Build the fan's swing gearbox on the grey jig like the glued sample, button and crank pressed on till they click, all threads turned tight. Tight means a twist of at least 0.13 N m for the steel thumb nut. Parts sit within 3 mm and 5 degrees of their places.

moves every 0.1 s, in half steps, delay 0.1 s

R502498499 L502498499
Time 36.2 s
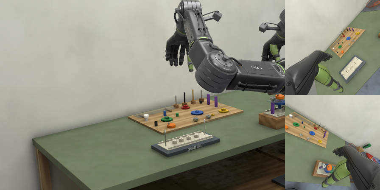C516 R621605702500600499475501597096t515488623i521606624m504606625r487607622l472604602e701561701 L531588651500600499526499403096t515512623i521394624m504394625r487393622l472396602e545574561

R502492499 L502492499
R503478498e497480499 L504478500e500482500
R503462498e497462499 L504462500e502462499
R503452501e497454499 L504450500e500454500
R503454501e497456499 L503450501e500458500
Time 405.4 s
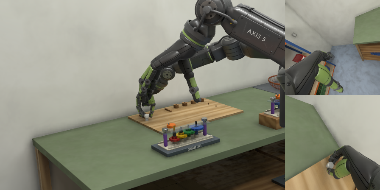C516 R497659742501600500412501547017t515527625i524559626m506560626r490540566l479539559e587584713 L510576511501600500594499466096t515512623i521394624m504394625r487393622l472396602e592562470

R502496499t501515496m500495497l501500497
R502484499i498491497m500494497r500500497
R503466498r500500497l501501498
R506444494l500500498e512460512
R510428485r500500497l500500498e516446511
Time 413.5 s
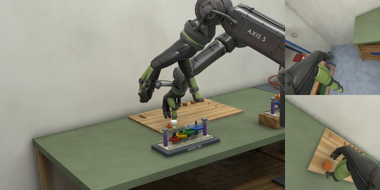C516 R522656716500600499467501594049t515514625i523579626m506579625r490540566l478539559e595573718 L510576510501600500594499466096t515512623i521394624m504394625r487393622l472396602e592561470

R502520499
R503526501502500499500
R503526501
R503522501
R503516501
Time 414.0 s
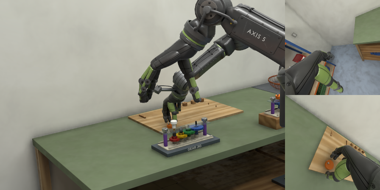C516 R522662716501600500467500594049t515514625i523579626m506579625r490540566l478539559e593577717 L510576511501600500594499466096t515512623i521394624m504394625r487393622l472396602e592562470

hold
hold
hold
R503502501t500505500i500495500m501495500
R503504501
Rt500505500
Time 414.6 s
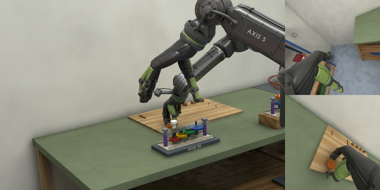C516 R522663717500600500467500594046t515516625i523578626m506578625r490540566l478539559e593577717 L510576510501600500594499466096t515512623i521394624m504394625r487393622l472396602e592561470

Rt500501500i500494500m500495500
Rm500495500
Ri500494500m500495500
Ri500493500m500495500
Rm500495500
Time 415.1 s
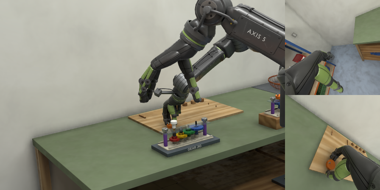C516 R522663717500600501467499594041t515517625i524576626m507571625r490540566l478539559e593577717 L510576511501600500594499466096t515512623i521394624m504394625r487393622l472396602e592562470

Ri500492499m500495500
Ri500491499m500495500
Ri500491499m500495500
R502502499m500495500
R502488499i500492500m500495500
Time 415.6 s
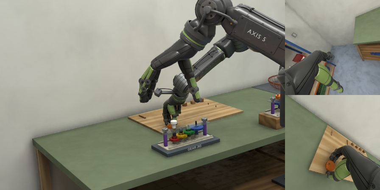C516 R522663717500600501467499594037t515515625i524572626m507564626r490540566l478539559e593577717 L510576510501600500594499466096t515512623i521394624m504394625r487393622l472396602e592562470

R503468498497498499500t500503499i500492499m500494499
R505440497498492501500i500493499m500499499e520462509
R506420491500482500500i500493499e529456513
R508418486500472500500i500495500e537458515
R510428482500466500500t500506500i499500500m499497499
